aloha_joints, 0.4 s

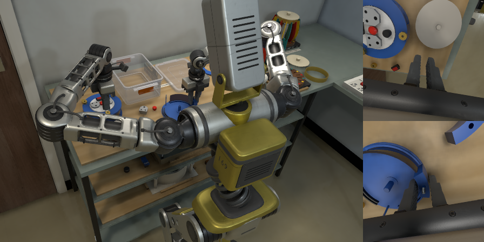R joints 115 24 -120 108 -73 67 70, 399 -80 874, 0 -1 -100, 7 -100 1, 22. L joints 122 70 -106 115 105 -98 -45, 372 311 982, 0 0 -100, -100 -2 0, 12. Torso joints 332. Base. Camera -514 495 1705, 65 -37 -66, -44 -89 7
[2.123, 1.225, -1.847, 2.003, 1.840, -1.714, -0.782, 0.11, 2.001, 0.423, -2.091, 1.879, -1.269, 1.164, 1.222, 0.20, 0.332, 0.000, 0.000, 0.000]

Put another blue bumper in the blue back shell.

[2.123, 1.225, -1.847, 2.004, 1.840, -1.713, -0.782, 0.11, 2.011, 0.427, -2.082, 1.880, -1.258, 1.176, 1.219, 0.26, 0.332, 0.000, 0.000, 0.000]
